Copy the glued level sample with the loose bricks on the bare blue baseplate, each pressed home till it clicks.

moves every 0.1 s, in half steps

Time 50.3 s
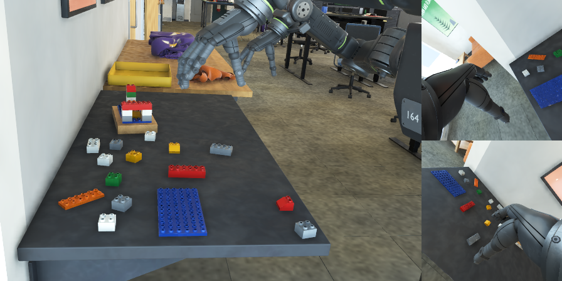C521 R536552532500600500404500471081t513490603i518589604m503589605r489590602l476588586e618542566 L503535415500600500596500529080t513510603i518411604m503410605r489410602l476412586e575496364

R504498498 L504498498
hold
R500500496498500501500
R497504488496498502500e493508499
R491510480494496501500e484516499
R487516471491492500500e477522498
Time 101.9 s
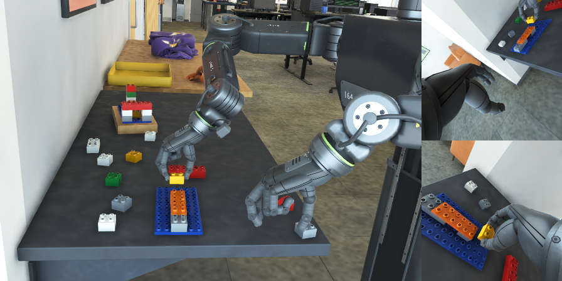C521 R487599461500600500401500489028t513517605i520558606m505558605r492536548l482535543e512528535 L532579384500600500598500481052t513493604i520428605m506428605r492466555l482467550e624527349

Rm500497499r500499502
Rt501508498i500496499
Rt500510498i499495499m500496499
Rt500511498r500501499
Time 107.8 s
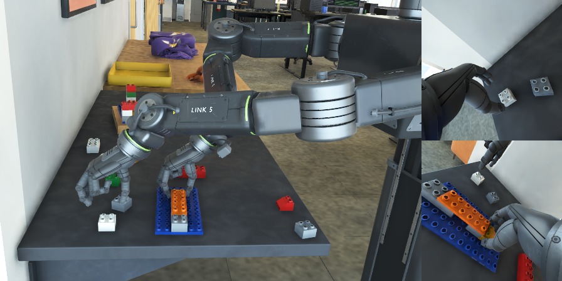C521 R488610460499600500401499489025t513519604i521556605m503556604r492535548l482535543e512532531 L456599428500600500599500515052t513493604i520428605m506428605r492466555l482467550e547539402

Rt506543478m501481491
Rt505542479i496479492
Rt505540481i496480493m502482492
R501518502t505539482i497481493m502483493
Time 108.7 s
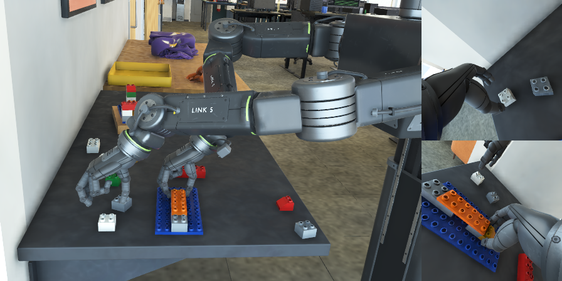C521 R488610460500600500401500489026t513518604i520556605m504556604r492536547l482535543e512532531 L456599428500600500599500515052t513493604i520428605m506428605r492466555l482467550e547539402

R500500500t501500500i501500500m501500500
R501490502t501499500i501501500m501501500
R503474501t501500500i501502500m500502500
R504460500t500499500i500503500m500503500
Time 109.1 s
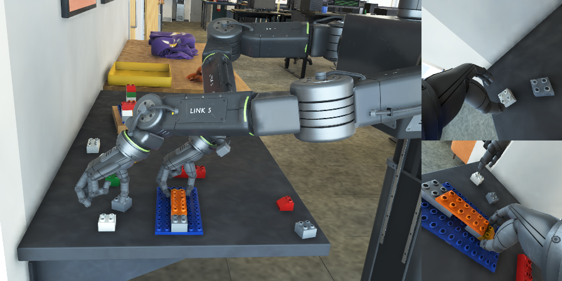C521 R488609461500600500401500489030t513515604i521558605m505558605r492536547l482535543e512531532 L455600428500600500599500515052t513493604i520428605m506428605r492466555l482467550e547539402

R504452500t499502500i499500500m500501500r500498504l500499503
R512462503500502500500t500511498i499496499m500496499r500497508l501498507
R523480507t501525494i498489498m500489497r500498506l501499505
R528498509t500501500i500501500m500501500e499490503
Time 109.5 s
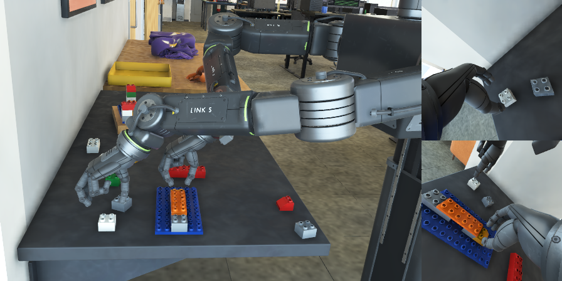C521 R489603461500600500401500490018t513525603i520555604m505555604r492534553l482533548e512528533 L456599428500600500599500515052t513493604i520428605m506428605r492466555l482467550e547539401

R530508508t500499501i500502501m500501501r500500502l500500502e497492495
R523514507t499490503i501505501m500505502e500492491
R513516505e499492489
R505518502e499498487
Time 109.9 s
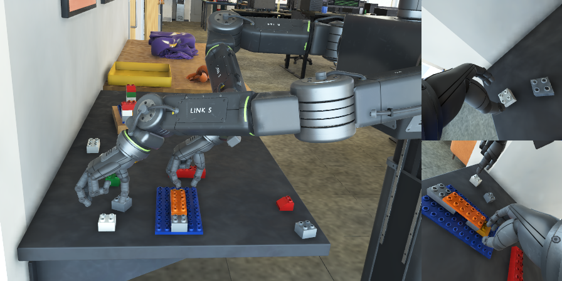C521 R493605462500600500401500490022t513522604i520557605m505557605r492534555l482533550e512527533 L456599428500600500599500515052t513493604i520428605m506428605r492466555l482467550e547539401

R503518501e499504487
R502520499e499510489
R503520501i500501501
R503520501
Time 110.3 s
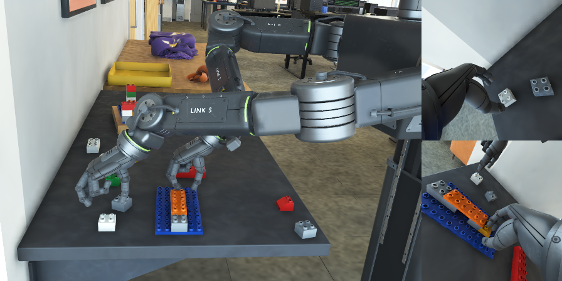C521 R493607462499600500401499490023t513521605i520556604m505557605r492534555l482533550e512527531 L456599428500600500599500515052t513493604i520428605m506428605r492466555l482467550e547539401

R504520500
hold
hold
R504512500i501503502 L500516500500502500500
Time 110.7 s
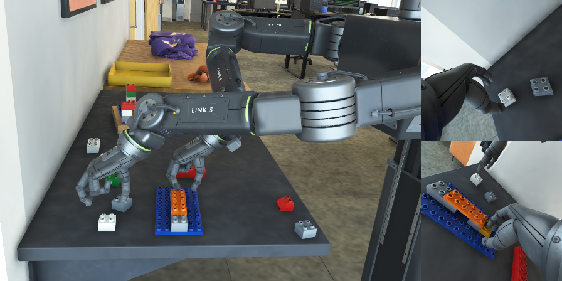C521 R493607462498600499401498490023t512521605i519556604m505557605r492534555l482533550e512527531 L456599429500600500599500515052t513493604i520428605m506428605r492466555l482467550e547539402

R505504502 L500530500
R505496502i501504502 L500546500500504500500
R504490500 L500548500
R503490501 L502544499
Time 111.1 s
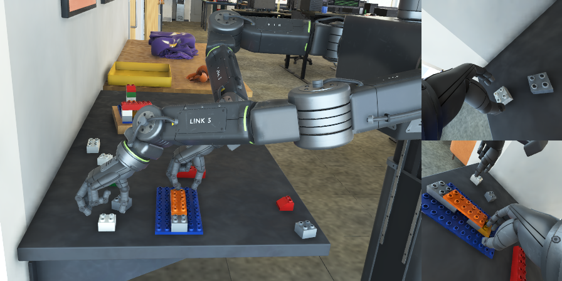C521 R493606462499600500401499490024t512521605i520558606m505557605r492534555l482533550e512526532 L455606428500600500599500514052t513493604i520428605m506428605r492466555l482467550e547543404

L504536500
R503494501 L504522500
Ri500499499 L503512501t500496500i500504500m500503500
Ri500498499 L503502501t500491500i500509500m500509500
